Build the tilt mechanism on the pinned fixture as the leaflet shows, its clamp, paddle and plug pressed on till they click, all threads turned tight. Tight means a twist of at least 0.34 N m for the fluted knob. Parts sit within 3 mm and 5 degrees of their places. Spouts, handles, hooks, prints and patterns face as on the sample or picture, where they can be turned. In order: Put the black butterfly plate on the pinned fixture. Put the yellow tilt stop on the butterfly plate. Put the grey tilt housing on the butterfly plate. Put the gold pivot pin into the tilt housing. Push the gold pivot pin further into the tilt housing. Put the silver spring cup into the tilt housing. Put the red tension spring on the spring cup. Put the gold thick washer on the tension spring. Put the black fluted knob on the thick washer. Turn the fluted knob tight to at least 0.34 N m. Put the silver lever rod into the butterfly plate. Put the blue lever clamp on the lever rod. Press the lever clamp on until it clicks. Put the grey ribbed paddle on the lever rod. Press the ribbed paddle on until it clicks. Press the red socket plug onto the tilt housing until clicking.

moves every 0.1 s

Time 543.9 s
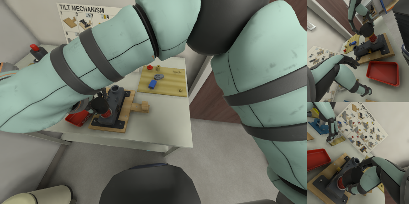C558 R455580294500600500511500599046t514510605i520568605m506569605e522515289 L413585307500600500413500452065t513499605i520422606m505422605e370529229 E494542

R502499499500475500500t500499500i500501500m500501500e521521520
R501499499500458500500i500501500m500501500
R501499499500451500500t499498500i500501500m500501500
R501498499501449500500t499497500i500502500m500502500
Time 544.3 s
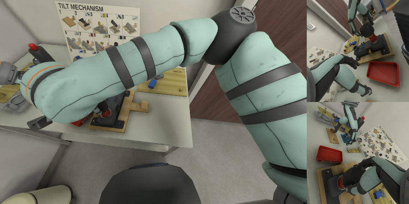C559 R455579294500600500451500587050t514508605i520571605m505571606e534527299 L413585307500600500413500452065t513499605i520422606m505422605e370529228 E494542

R501498499501449501500t499496500i500503500m500504500
R501499499500449501500t500497500i500503500
R501499499500449500500m500502500e523544505
R501498500501449500500i499500500
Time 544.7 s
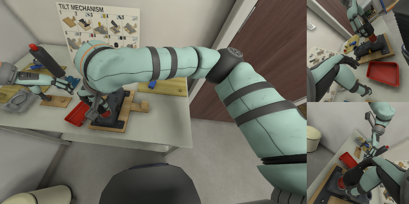C559 R455580294501600500404501527056t514505605i520574605m505574606e547547305 L412585307500600500413500452065t513499605i520422606m505422605e370529229 E494542

R501498500500450501500t499500500m500499500
R501499499500450501500
R500499499500450501500e482518495
R501499499501450500500i501500500
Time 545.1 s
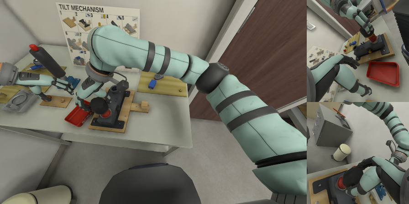C559 R455580294500600500412500453056t513505605i519573605m505573606e545557304 L412585307500600500413500452065t513499605i520422606m505422605e369529229 E494542

R501498499501450500500
R501498498500449500500
R501499498500449500500
R501498499501453500500
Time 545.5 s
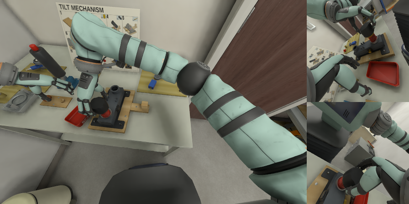C559 R455580294499600499470499405056t513505605i520573605m505573606e530553299 L412585307500600500413500452065t513499605i520422606m505422605e370529229 E494542

R502498499501472500500
R502498499501491500500
hold
hold
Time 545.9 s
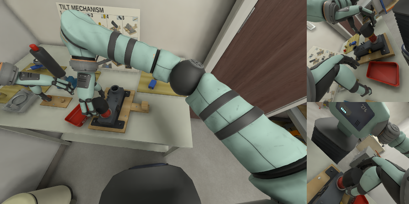C559 R455580294499600500486500401056t513505605i520573605m505573606e524550297 L413585307500600500413500452065t513499605i520422606m505422605e370529229 E494542

R501499499501503500500t500502500i500498500m500497500
R501499499501508500500t500504500i500495500m500495500
R502499499500525500500t500504500m500495500
R502499499500542500500t500504500i500495500m500496500
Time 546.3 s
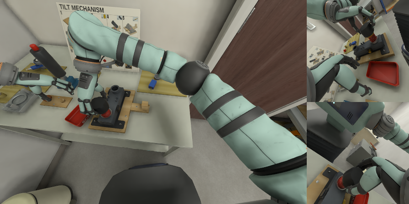C559 R456580294500600501460501409049t513508605i521569605m505569606e529552299 L413585307500600500413500452065t513499605i520422606m505422605e370529229 E494542

R502498499500549500500t500504500i499500500m500499500
R502498500499550501500t501500500i499500500e536512509
R501499500499551501500t501508500i499495500m500494499
R501499499500551501500t501516498i499490499m500490498
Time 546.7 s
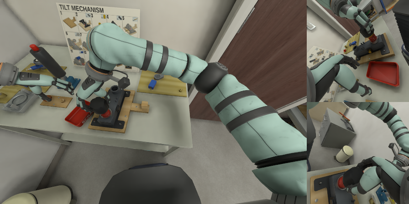C559 R455580294501600501407501463047t513510605i520569606m506570606e544556304 L412585307500600500413500452065t513499605i520422606m505422605e370529229 E494542

R502498499500550501500t501522496i499488498m499487497e520487505
R502498499500550501500
R501498499500551501500t502521496i499487498m500486497
R501498499500551501500m500487497e488470498
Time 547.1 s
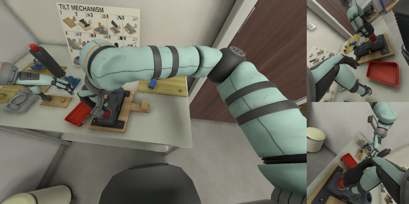C559 R455580294500600500408500538045t513511605i520569605m505569606e549546305 L413585307500600500413500452065t513499605i520422606m505422605e370529229 E494542

R502498499500550501500t501519497i499488499
R502498499500550500500t501518497i499489499m500488497
R502498499500550500500t500516497m500489497
R502498499500551500500t500515498i498490499m500489498
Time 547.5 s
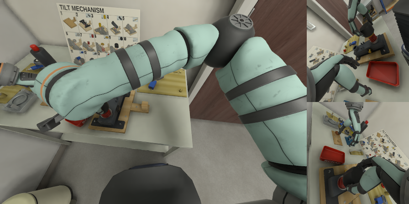C558 R455580294500600500460500592045t513511604i521569605m506569605e537529301 L413586307500600500413500452065t513499605i520422606m505422605e370529229 E494542

R502499499501551500500t500515498m499490498
R502498499501547500500e460470471
R502498499501529500500t500516498
Rt500517497i499490499m500490498
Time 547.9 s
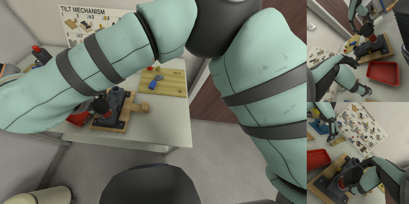C558 R455581295499600501514499599045t513510605i520568605m505569605e523517291 L413586308500600500412500452065t513499605i520422606m505422605e370530230 E494542

R503498499t500518497
R502498499500500500500
R502498499t499514498i499492499m500492498
R502498499500497499500t500505500i499498500m500497500
